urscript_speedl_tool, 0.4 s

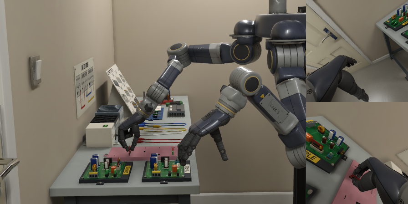R -108 494 1903, 0 100 0, -100 0 5, 1, tips 15 37 124, 24 52 125, 6 52 125, -10 40 60, -21 40 54. L 124 383 1336, 0 100 0, 99 0 13, 96, tips 15 12 123, 21 -106 124, 4 -106 125, -13 -107 122, -28 -104 102. Base. Camera 1339, -1 17 99, 100 3 0

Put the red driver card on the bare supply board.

speedl(in_tool([0.000, -0.001, -0.031, 0.00, 0.00, 0.00]), a=5) # right
rq_move(255) # right
set_thumb([0.000, 0.000, 0.000]) # right
set_index([0.000, 0.000, 0.000]) # right
set_middle([0.000, 0.000, 0.000]) # right
set_ring([0.000, 0.002, -0.004]) # right
set_little([-0.001, 0.004, -0.006]) # right
speedl(in_tool([0.000, 0.000, 0.000, 0.00, 0.00, 0.00]), a=5) # left
rq_move(0) # left
set_thumb([0.000, 0.000, 0.000]) # left
set_index([0.000, 0.000, 0.000]) # left
set_middle([0.000, 0.000, 0.000]) # left
set_ring([0.000, 0.000, 0.000]) # left
set_little([0.000, 0.000, 0.000]) # left
set_base([0.000, 0.000, 0.000])
